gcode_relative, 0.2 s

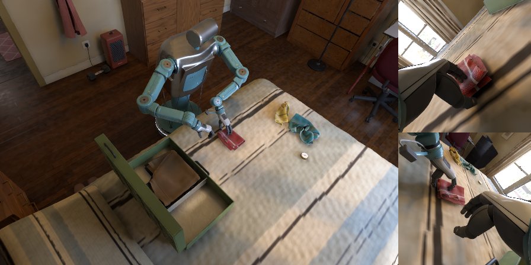R 596 -276 122, 4 5 -100, 61 79 7, 36, tips 15 21 124, 21 72 125, 4 72 125. L 598 -79 21, 20 -1 -98, -98 2 -20, 54, tips 15 -12 124, 21 -82 125, 4 -82 125. Base. Camera 1235 -1018 1409, -42 45 -79, 66 75 7

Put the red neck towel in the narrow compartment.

T2 G91 G1 X0.0 Y0.0 Z0.0 A0.2 B-0.2 C0.0 S52.2
T2 M100 (thumb) -0.2 -2.7 0.0
T2 M100 (index) 0.0 2.4 0.0
T2 M100 (middle) 0.0 1.8 0.0
